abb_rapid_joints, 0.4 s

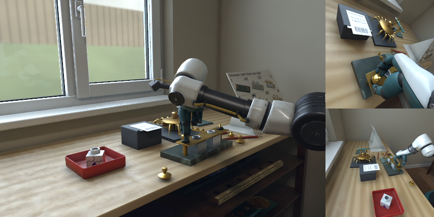R joints 30 24 78 -12 -92 66, 510 -506 86, 0 0 -100, 23 -97 0, 29, tips 14 24 124, 24 67 125, 6 67 124, -10 40 58, -21 41 53. Torso joints 318. Base. Camera 340 273 317, 30 -94 -18, -95 -30 -2
MoveAbsJ [30.4,24.3,77.8,-12.5,-92.4,65.8], vmax, fine, tool0;
g_MoveTo 28.7;
Set_thumb [13.8,23.5,124.1];
Set_index [23.8,67.2,124.6];
Set_middle [6.1,67.3,124.4];
Set_ring [-9.7,40.4,58.3];
Set_little [-21.4,40.7,52.7];
Set_torso [318.3];
Set_base [0.0,0.0,0.0];

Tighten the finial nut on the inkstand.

MoveAbsJ [17.1,41.2,91.1,26.0,-71.1,25.7], vmax, fine, tool0;
g_MoveTo 31.1;
Set_thumb [14.4,23.5,124.1];
Set_index [23.8,69.5,125.6];
Set_middle [6.1,69.9,125.4];
Set_ring [-9.7,40.3,64.0];
Set_little [-21.4,39.7,56.7];
Set_base [0.0,0.2,0.0];
